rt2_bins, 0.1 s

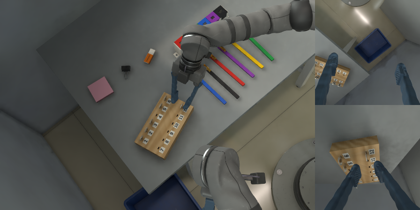R 672 -195 842, 24 43 -87, -87 48 0, 30. L 568 105 1031, 0 0 -100, 24 97 0, 124. Camera 578 233 2011, 14 -33 -93, -99 -3 -14

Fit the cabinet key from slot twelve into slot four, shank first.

0 128 128 122 128 128 128 194 128 128 128 128 128 128 0
